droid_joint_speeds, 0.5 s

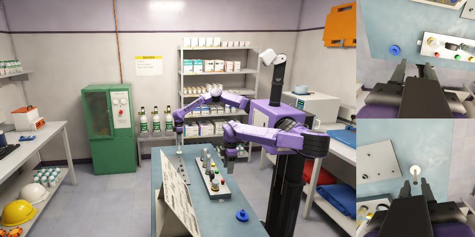R joints 109 41 47 73 -43 -80 42, 596 -332 113, 0 0 -100, 3 -100 0, 30. L joints 132 69 52 128 -47 -100 84, 401 260 213, 1 0 -100, 0 -100 0, 48. Torso joints 827. Base. Camera 727 1163 792, -8 -95 -32, -100 9 -1

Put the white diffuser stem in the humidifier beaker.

[-0.01, -0.02, -0.02, -0.01, -0.02, 0.04, 0.00, 1.00, 0.00, 0.00, 0.00, 0.00, 0.00, 0.00, 0.00, 0.49, 0.000, 0.000, 0.000, 0.000]
